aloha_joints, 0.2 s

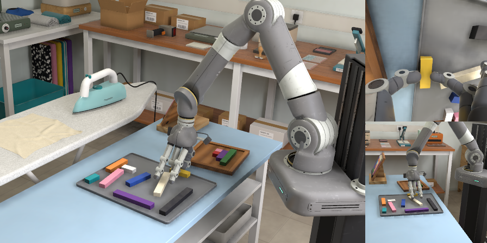R joints 54 30 14 121 -7 37 -108, 420 -273 799, 8 11 -99, 58 81 14, 17, tips 0 -22 157, 30 118 163, 0 18 160, -30 116 164. Torso joints 686. Base. Camera 654 1381 1698, -13 -91 -39, -99 12 5
[0.949, 0.516, 0.246, 2.105, -0.129, 0.639, -1.878, 0.11, 0.000, -0.022, 0.157, 0.030, 0.118, 0.163, 0.000, 0.018, 0.160, -0.030, 0.116, 0.164, 0.686, 0.000, 0.000, 0.000]

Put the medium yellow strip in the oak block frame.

[0.949, 0.517, 0.246, 2.104, -0.128, 0.639, -1.879, 0.01, 0.000, -0.021, 0.157, 0.030, 0.112, 0.167, 0.000, 0.015, 0.159, -0.030, 0.118, 0.163, 0.686, 0.000, 0.000, 0.000]
